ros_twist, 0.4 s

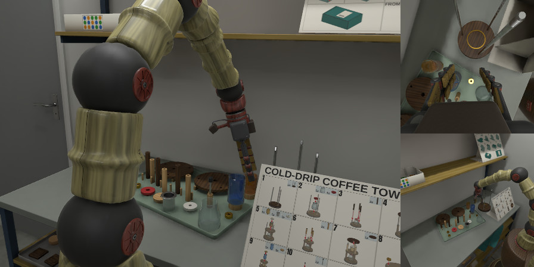R 607 -214 994, 4 -28 -96, -99 -11 -1, 67. Base. Camera -361 -225 1397, 94 17 -28, 19 -98 2

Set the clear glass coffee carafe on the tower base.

twist: {linear: {x: -0.143, y: 0.185, z: -0.033}, angular: {x: 0.47, y: 0.12, z: 0.50}}
gripper: {position: 0.067}
cmd_vel: {linear: {x: 0.000, y: 0.000}, angular: {z: 0.000}}
